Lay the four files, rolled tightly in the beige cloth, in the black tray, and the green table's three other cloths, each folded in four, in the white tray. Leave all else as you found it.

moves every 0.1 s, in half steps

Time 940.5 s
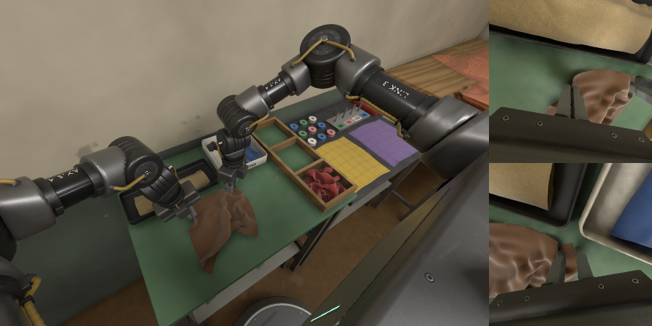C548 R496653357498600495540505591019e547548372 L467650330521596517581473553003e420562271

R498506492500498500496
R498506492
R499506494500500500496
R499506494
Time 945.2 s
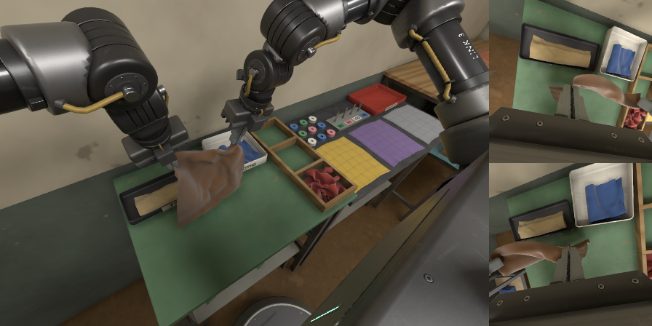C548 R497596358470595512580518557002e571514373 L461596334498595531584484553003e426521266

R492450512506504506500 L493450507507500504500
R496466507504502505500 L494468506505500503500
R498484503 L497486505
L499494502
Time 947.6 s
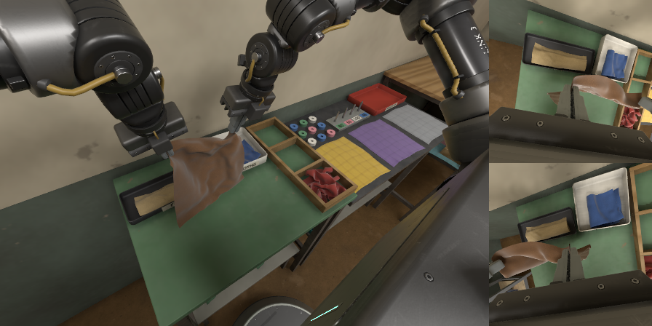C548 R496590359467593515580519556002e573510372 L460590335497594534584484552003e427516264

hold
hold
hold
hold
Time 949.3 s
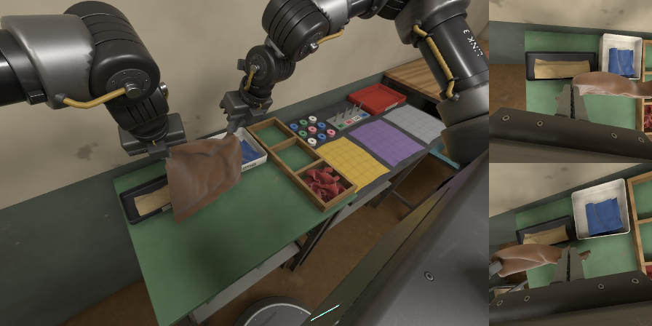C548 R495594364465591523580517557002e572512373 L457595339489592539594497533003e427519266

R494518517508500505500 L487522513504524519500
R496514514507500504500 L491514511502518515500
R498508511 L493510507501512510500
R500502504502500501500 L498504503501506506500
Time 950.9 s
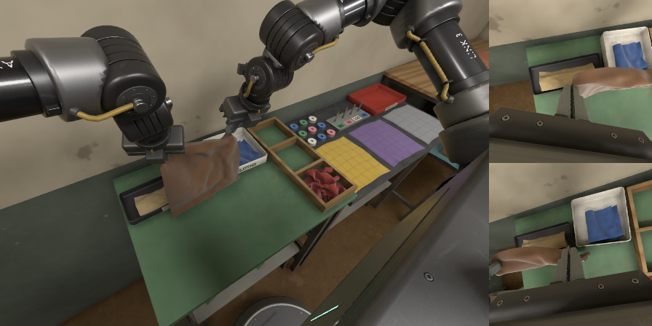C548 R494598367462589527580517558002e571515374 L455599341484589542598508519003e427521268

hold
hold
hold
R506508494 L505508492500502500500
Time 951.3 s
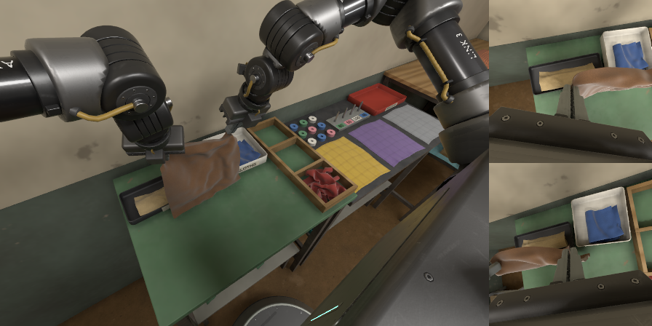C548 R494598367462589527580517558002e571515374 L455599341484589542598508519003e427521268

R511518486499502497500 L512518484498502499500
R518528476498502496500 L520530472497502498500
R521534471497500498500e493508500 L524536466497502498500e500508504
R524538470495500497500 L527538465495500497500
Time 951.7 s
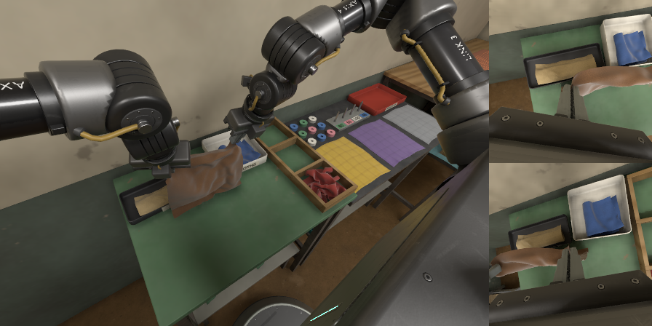C548 R497603363464590526581516557002e569516374 L458605336486590541598507517003e427523268

R527538470496500495500 L530536464495500497500
R526536467494500494500 L528538463493500496500
R527536465493498496500 L525538464493502496500
R528538463492498495500 L527538465493502496500
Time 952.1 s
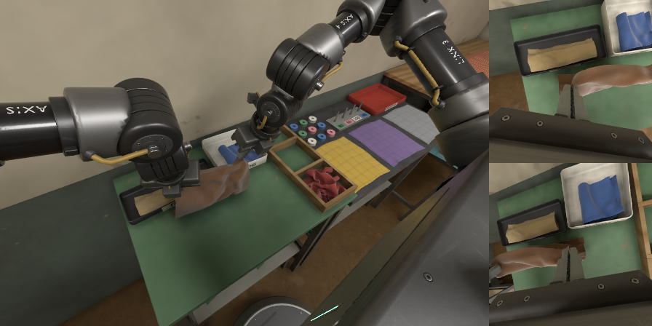C548 R503612355467592522581516557002e567519375 L465614328489592537598505517003e426526270

R528538463493500493500 L528538463493500493500
R528536463493500493500 L530538464493500493500
R528536463493500493500 L528536463492502495500
R528536463490498494500 L528536463490502494500
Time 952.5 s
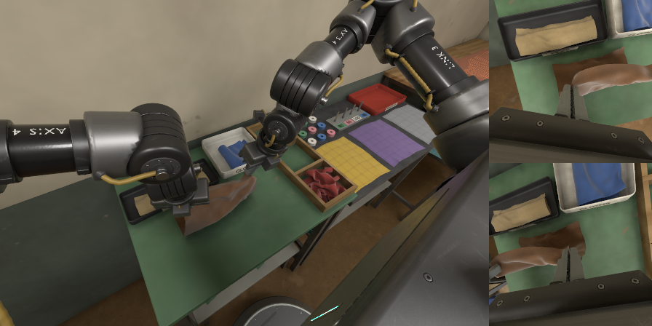C548 R509619347472594516582515556002e564524375 L471622320493595532599502516003e426531272

R530536464490498494500e491520504 L528536463488500492500
R530536464491498492500e486518500 L528536463489500491500
R527534465489500491500e486520500 L526534467491502492500
R523532467489500491500 L522532469491502492500
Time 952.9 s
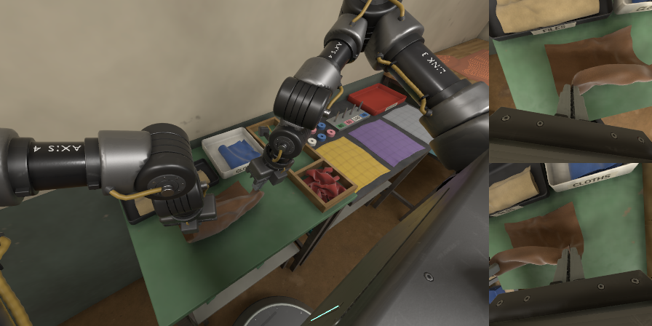C548 R515627340477597509582514555002e562528376 L476629313499597525599497515003e426536274

R519528474491500492500 L521528475488502492500
R516526479490498494500 L517524480488500492500
R515522484490498494500 L515522484491500492500
R508516491492500495500 L509516489494502494500
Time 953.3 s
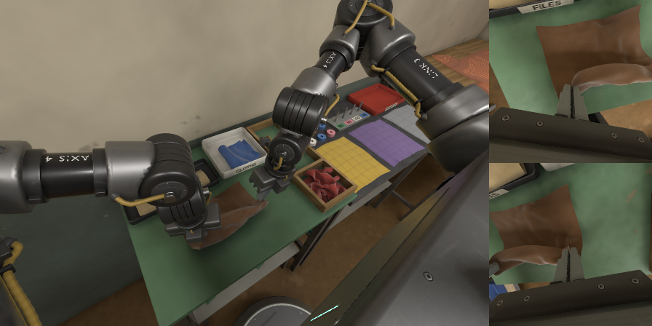C548 R518632336481598503582514555002e561533377 L479634309504598518599493516003e425541275

R501508498493500496500 L501508498496502495500
R490500512495500497500 L491498511495500497500e496496495
R480498523496500495500 L484494521495500497500e495490492
R476498530 L480494528497500498500
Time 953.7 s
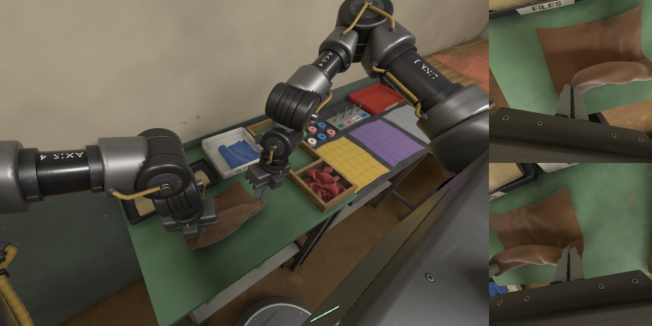C548 R515633339485599499583513555002e563535379 L477634311507599514598491515003e424541274

R475500532497500498500 L478498526497500498500
R475506532 L478504526
R476514530498500499500 L478512527499500497500
R479520529497500498500 L479518525499500497500
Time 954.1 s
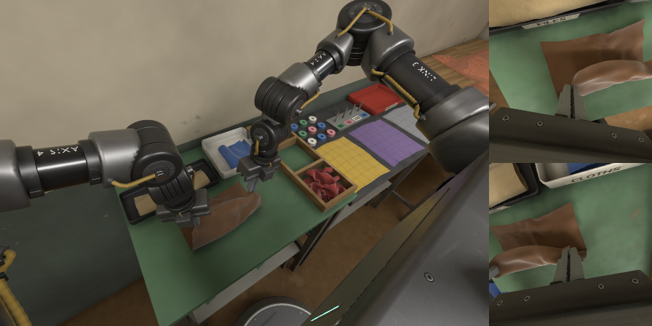C548 R510635345486599497583514554002e564537380 L473636317509599513598489515003e423543273

R480522528 L480520523497500498500
R483520523498500499500 L486518517
R489514514 L491512513
R496508507
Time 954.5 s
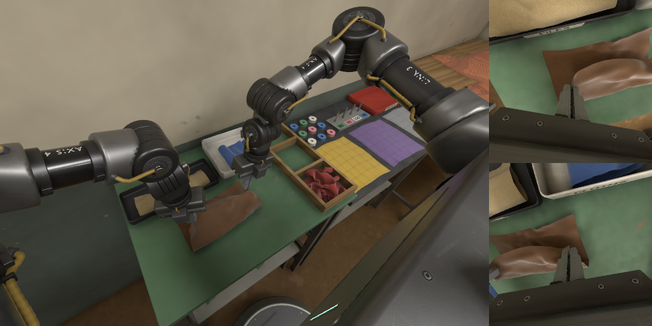C548 R507638349487599495583514554002e563541380 L470639321509599511598489515003e423546274

R499502502
hold
L500500500
hold
hold
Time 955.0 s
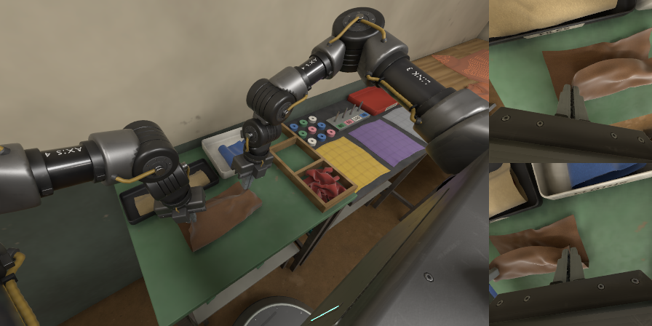C548 R507638350487599495583514554002e563541380 L470639321509599511598489516003e424546274

hold
R498504503499498497500 L497504505498502499500
R494510510 L492508509
R489518517498498496500 L486514517496504500500
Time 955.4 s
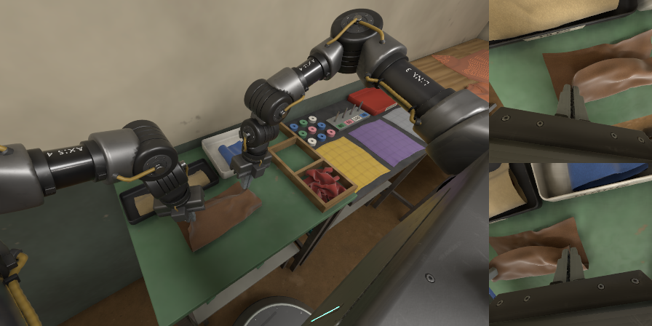C548 R506640351488599495582513555002e562542380 L469640322510599510598489515003e424547275

R488524523499498494500 L483518523494504501500
R488524523499498494500 L483520523494504501500
R490524520500498496500 L484518518496504502500
R492522516 L488518516498504503500
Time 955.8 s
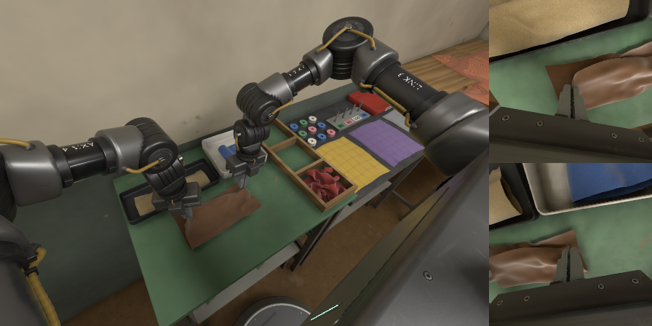C548 R504645356492600494582510556002e560545380 L466644327509599506599490512003e426549278

R493522515502498497500e484506492 L490516515498504503500
R493522515502498497500e482506491 L491516513498504503500
R494522513 L491516511498504503500
R495516508503500499500 L495512508
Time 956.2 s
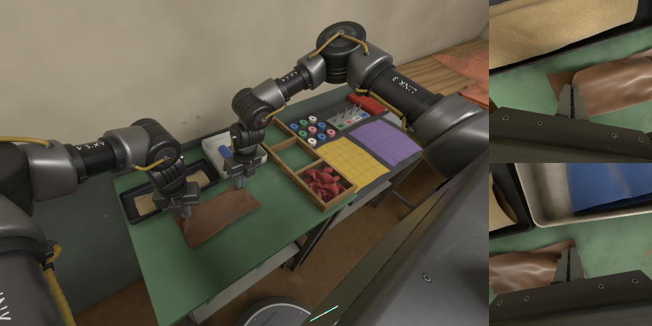C548 R503650359494600495582508557002e557548378 L464648329507600504599493509003e428551281

R498512506 L497508505501502503500
L498504503
hold
hold
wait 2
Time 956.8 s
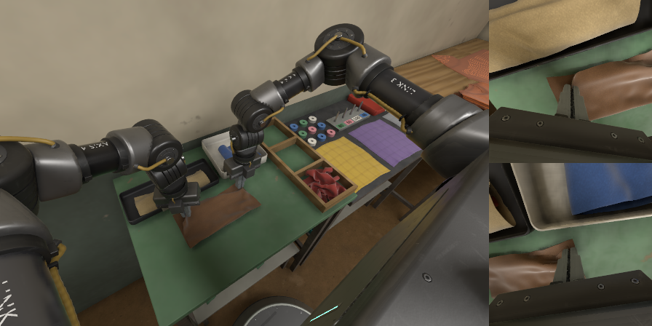C548 R502651359494600496582507557002e556549378 L463649330506600504599494509003e429552282

R498502503501498498500 L502500497
R496502507499498497505 L503500495500500500510
R497502505 L502500497500500500505
R500500504500500500505 L499500497500500500504
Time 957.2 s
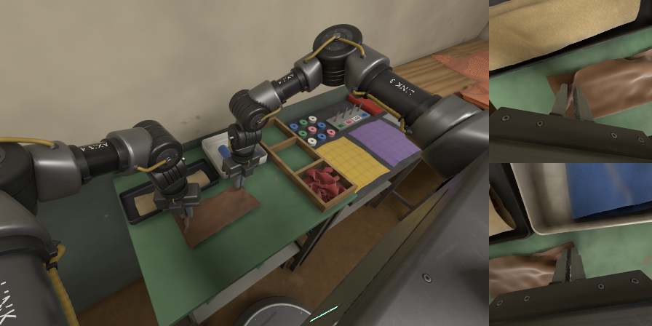C548 R502651360495600495581506558009e555549378 L464649329506600504599494509013e429552281

L498500499
R503500502500500500506 L496498500500500500507
R503500502 L493498500
R505500503500500500505 L493500500500500500506
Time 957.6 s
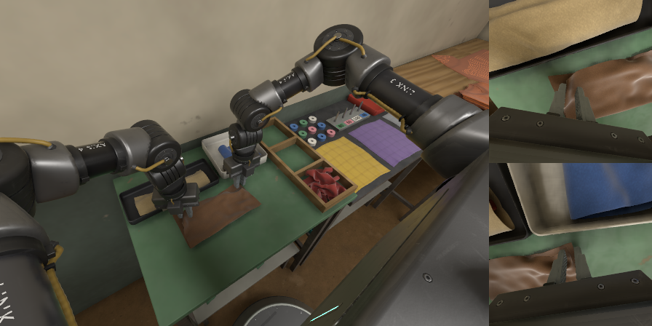C548 R502651361495600495581506558020e556549378 L463649329506600504599494509024e429552281

L493500500
R505500503 L491500499
R505498503 L491498499
R505498503 L492498497500498500500
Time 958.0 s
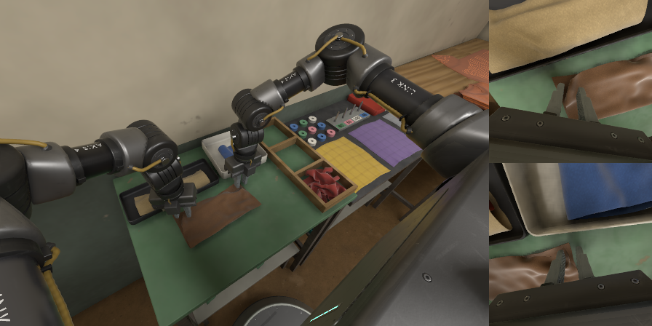C548 R503651361495600495581507558020e557549379 L461648329506600504599494509024e428552280

R503494502 L492496497500496500500
R503492502500500500504 L491494499498496499503
R503488502 L490490496498494499500
R506484499500500500508 L492486490500488500503
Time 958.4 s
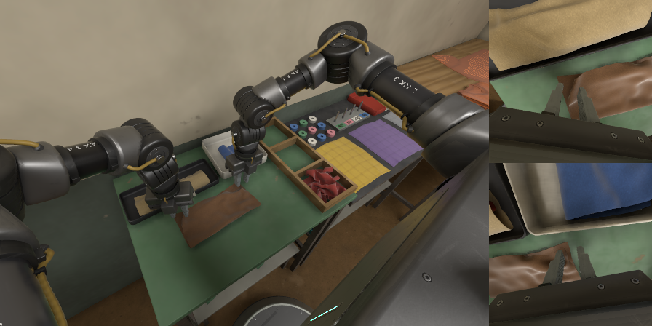C548 R504649362495600496581507558028e558548379 L459647328506600504599493513029e427551279

R508474491 L494478484500480500500
R511466483 L497470479498474499500e491476485
R512470481 L502476478498470499500
R515482481 L508486479498468499500
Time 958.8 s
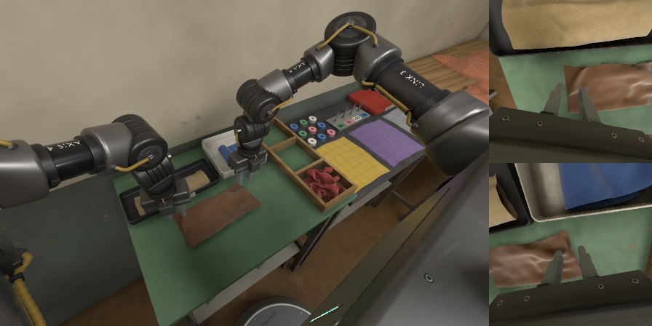C548 R506643358495600496581507558028e560543379 L459642324506600505594493533029e424547275

R514492478501500498500 L512494481496468500500
R512496474 L514498483496468500500
R510498478501500498500 L512500484497472501500
R507498481501500498500 L510500485497480501500
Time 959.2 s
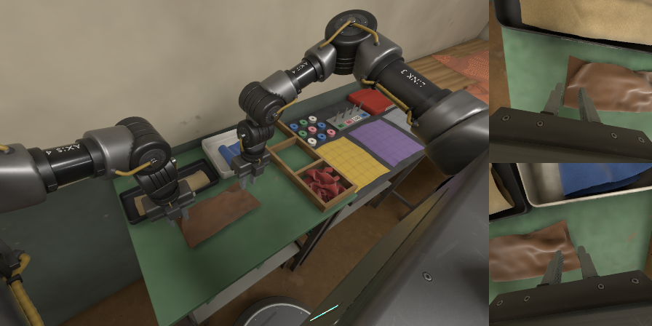C548 R509642354496600497581505558028e560542379 L461642321505600503585494552029e423548275

L507500493497490501500
L504500498500496500500
hold
hold
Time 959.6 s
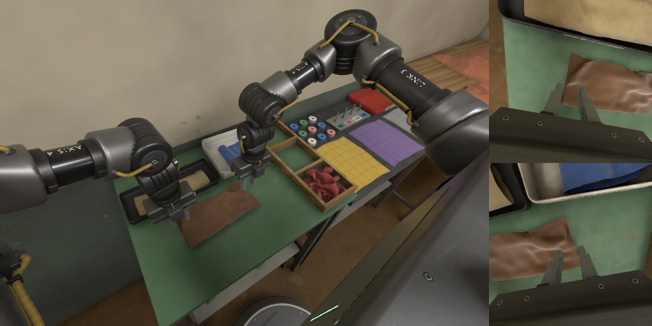C548 R509642353496600497581505558028e559542379 L462642320505600503583494555029e423548275

hold
R501500498 L498500503500506500500
L497502508500510500497
L499504513500518500500
L499504516499526497496
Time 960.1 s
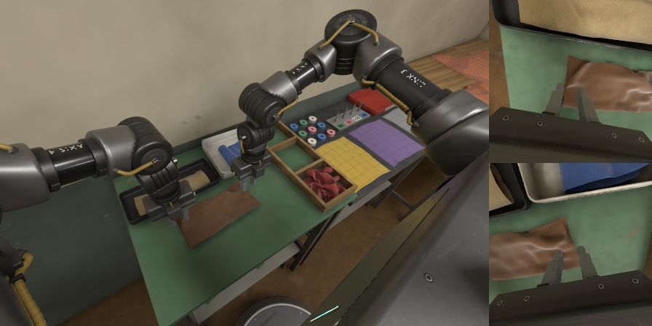C548 R509642353496600497581505558028e559542379 L462642322505600503587494549026e424548275

L497506519499532497500
L496506521501536498500
L496508521501536498500
L497508524501534498497
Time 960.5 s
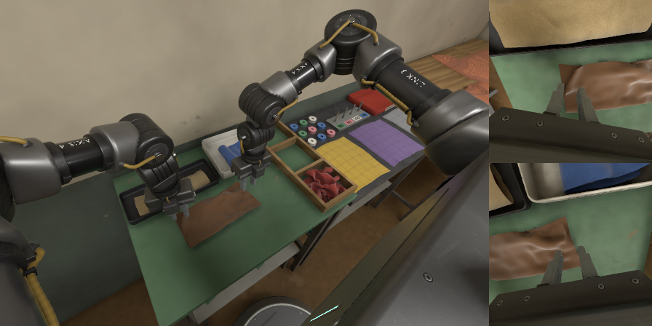C548 R509642353496600497581505558028e559542379 L461643326507600501596493526024e426548278

L497510519501530498500
L498510515501524498500
L498512511501516498500
L498512506503510499500
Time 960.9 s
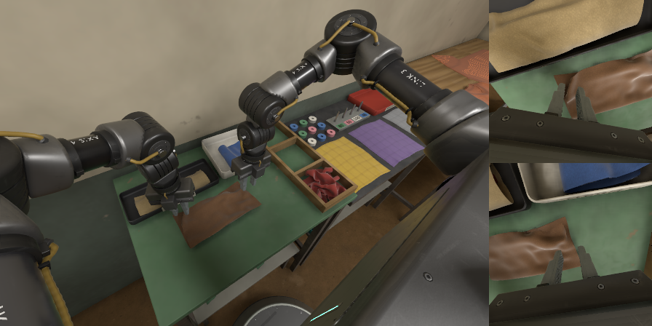C548 R509642353496600497581505558028e559542379 L460646329509600500599491508021e428550281

L499518502
L500522500500500500500
L500520500
L500516500
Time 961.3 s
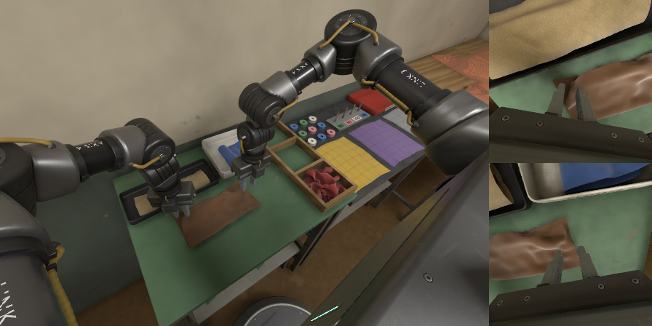C548 R509642353496600497581505558028e559542379 L460650330509600500599491506021e429552281

R500500500
L501502498
hold
hold
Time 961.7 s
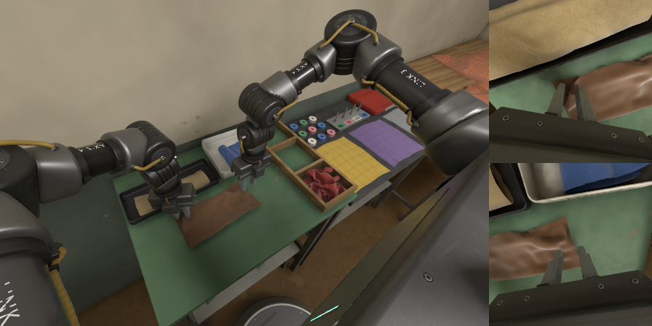C548 R509643353496600497581505558028e559542379 L460651330509600500599491506021e429553281

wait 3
L500500500
L500502500
L500504500
L500504500
L500504500
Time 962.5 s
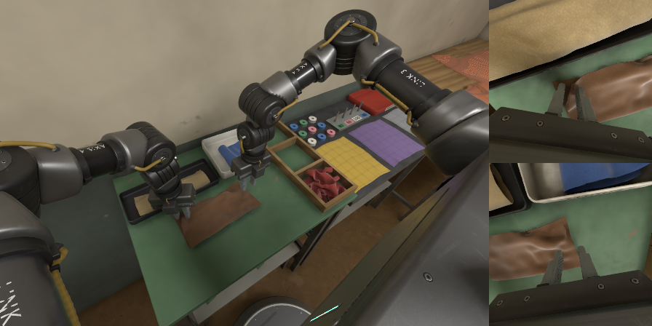C548 R509643353496600497581505558028e559542379 L460652330509600500599491506021e429554281

hold
L500502500
L502504501500500500497
L503504499500500500508
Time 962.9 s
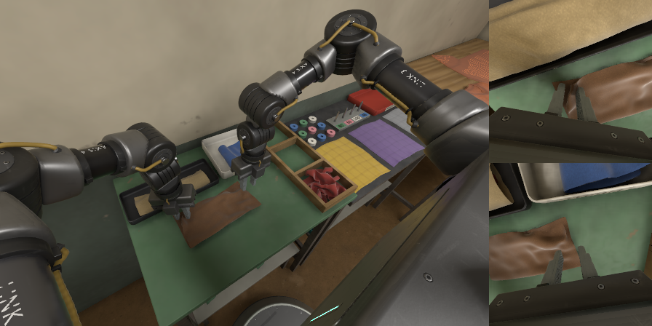C548 R509642353496600497581505558028e559542379 L460652330509600500599491506021e429554282

L501504498
hold
L500504500
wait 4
L500504500498500506500
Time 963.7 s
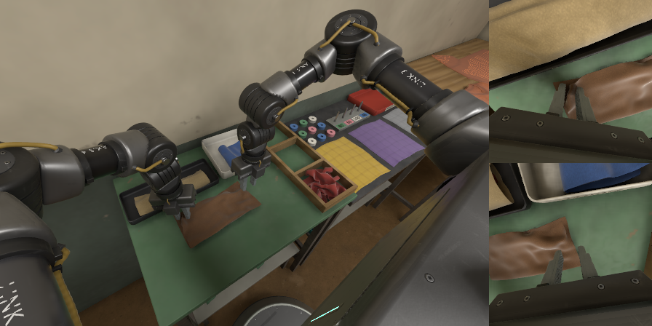C548 R509642353496600497581505558028e559542379 L461652330509600500599491506019e429554282

L500502500500500512500
L500502500
hold
hold
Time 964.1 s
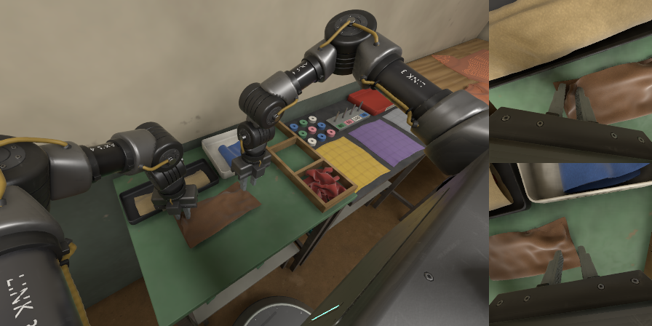C548 R509643353496600497581505558028e559542379 L461652330503600500600497506019e431554283

hold
hold
L500502500
hold
L500504500
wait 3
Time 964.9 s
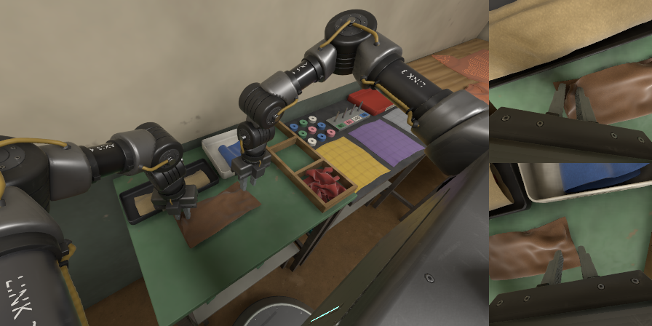C548 R509642353496600497581505558028e559542379 L460652330503600500600497506019e431554283

L500502500500500504500
L500502500499500509500
hold
hold
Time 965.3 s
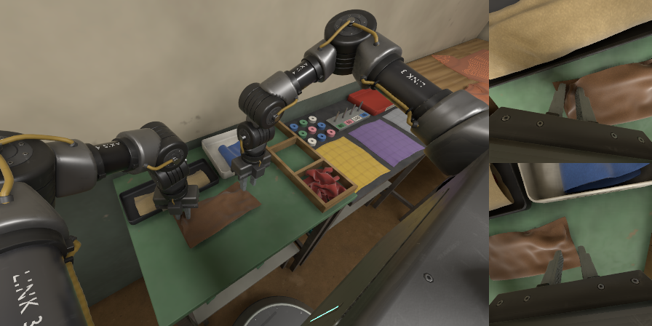C548 R509642353496600497581505558028e559542379 L461652330500600500600500506019e432553285

hold
hold
hold
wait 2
L500504500499500502497
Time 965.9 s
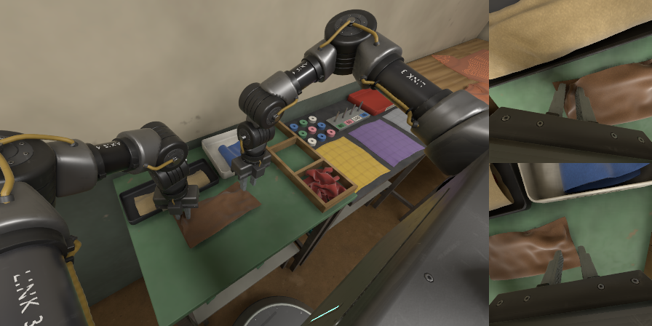C548 R509642353496600497581505558028e559542379 L461652330500600500600500506019e432553285

hold
L503504499500500500494
hold
L503504499500500500497
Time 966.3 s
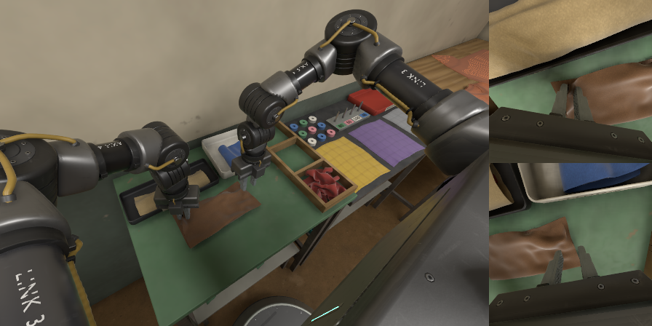C548 R509642353496600497581505558028e559542379 L461652330499600500600501506013e432553285

hold
L503504499500500500497
L503504499
L503504499500500500495
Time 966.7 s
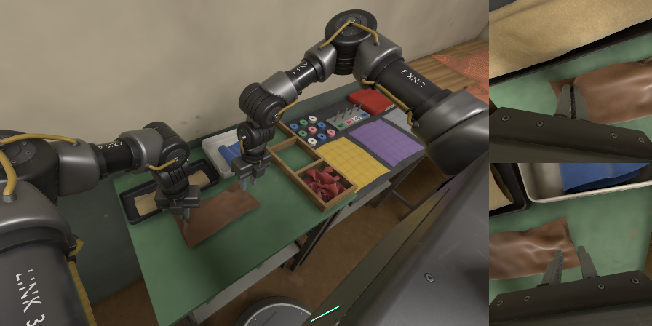C548 R509642353496600497581505558028e559542379 L461652330499600500600501506005e433553285

L503504499
L504504500
hold
L506504499
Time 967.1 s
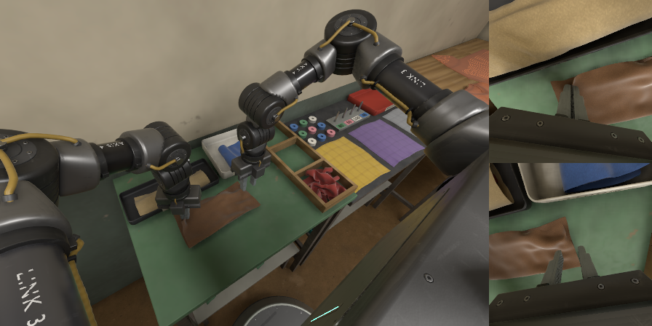C548 R509642353496600497581505558028e559542379 L462652330499600500600501506003e433553285

hold
hold
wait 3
L500498500
L500494500498500499500
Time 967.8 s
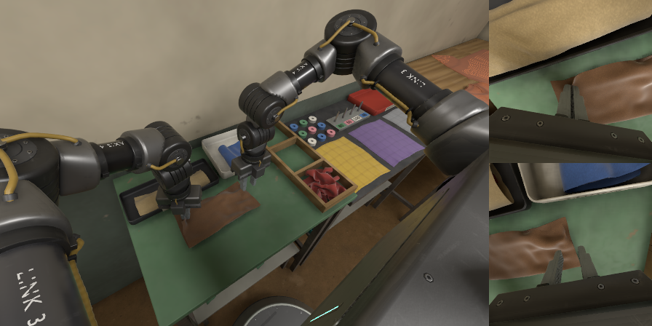C548 R509643353496600497581505558028e559542379 L462652330499600500600501506003e433553285

L498490499
L497486501
L500482500
L500480500
